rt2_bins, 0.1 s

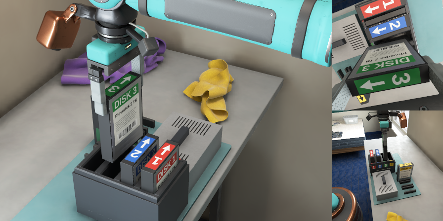R 583 -206 280, 0 -1 -100, 47 88 -1, 101. Camera 420 631 839, 7 -81 -58, -100 -9 0

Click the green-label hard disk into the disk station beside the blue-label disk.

0 128 129 128 128 128 129 43
